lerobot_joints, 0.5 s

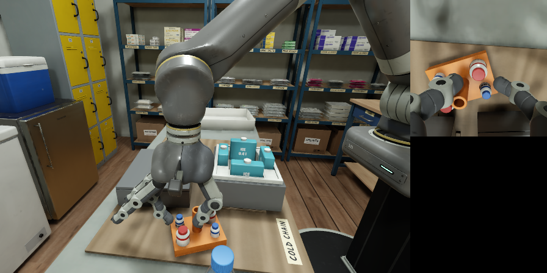R joints -7 39 12 91 -24 59 13, 645 168 96, 2 2 -100, 99 -12 2, 39, tips 0 -32 175, 30 123 159, 0 30 178, -30 124 158. Torso joints 616. Base. Camera 620 499 418, -4 -92 -39, -100 4 2
{"j1.pos": -7.3, "j2.pos": 38.7, "j3.pos": 11.7, "j4.pos": 90.5, "j5.pos": -24.5, "j6.pos": 58.5, "j7.pos": 13.3, "grip.pos": 26, "thumb_x.pos": 0.0, "thumb_y.pos": -32.5, "thumb_z.pos": 175.3, "index_x.pos": 30.3, "index_y.pos": 122.9, "index_z.pos": 158.7, "middle_x.pos": 0.0, "middle_y.pos": 30.0, "middle_z.pos": 177.8, "ring_x.pos": -30.3, "ring_y.pos": 123.7, "ring_z.pos": 158.0, "t1.pos": 615.9, "forward.pos": 0.0, "left.pos": 0.0, "turn_left.pos": 0.0}

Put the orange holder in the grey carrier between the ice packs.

{"j1.pos": -7.4, "j2.pos": 38.9, "j3.pos": 11.7, "j4.pos": 90.4, "j5.pos": -24.5, "j6.pos": 58.7, "j7.pos": 13.2, "grip.pos": 42, "thumb_x.pos": 0.0, "thumb_y.pos": -50.5, "thumb_z.pos": 180.9, "index_x.pos": 30.3, "index_y.pos": 115.0, "index_z.pos": 165.0, "middle_x.pos": 0.0, "middle_y.pos": 47.0, "middle_z.pos": 181.8, "ring_x.pos": -30.3, "ring_y.pos": 117.2, "ring_z.pos": 162.7, "t1.pos": 615.9, "forward.pos": 0.0, "left.pos": 0.0, "turn_left.pos": 0.0}
